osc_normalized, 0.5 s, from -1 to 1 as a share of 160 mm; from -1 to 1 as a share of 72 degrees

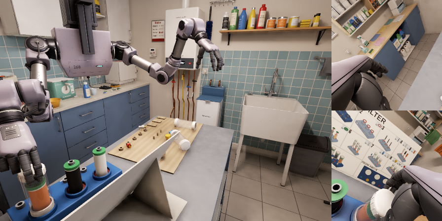R 640 -318 186, 0 -1 -100, 99 13 0, 60, tips 15 9 124, 24 84 126, 5 85 126, -11 40 66, -27 38 59. L 592 424 424, 0 0 -100, -100 0 0, 96, tips 15 12 123, 26 -105 124, 5 -106 125, -16 -106 122, -40 -102 103. Base. Camera 1157 -263 496, -75 58 -33, 61 79 1

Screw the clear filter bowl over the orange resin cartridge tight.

[-0.013, 0.000, 0.000, -0.003, 0.003, 0.759, -0.26, 0.000, 0.000, 0.000, 0.000, 0.000, 0.000, 0.000, 0.000, 0.000, 0.000, 0.000, 0.000, 0.000, 0.000, 0.000, 0.000, 0.000, 0.000, 0.000, 0.000, 0.000, -1.00, 0.000, 0.000, 0.000, 0.000, 0.000, 0.000, 0.000, 0.000, 0.000, 0.000, 0.000, 0.000, 0.000, 0.000, 0.000, 0.000, 0.000, 0.000]
